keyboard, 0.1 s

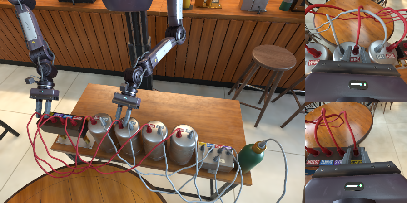R -523 634 446, -8 57 -82, -99 0 10, 28. L -157 625 394, -27 58 -77, -94 0 34, 28. Base. Camera 859, -3 78 63, 100 3 0

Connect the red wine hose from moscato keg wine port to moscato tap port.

R> d1 r4 w6 L> d2 r3 w6
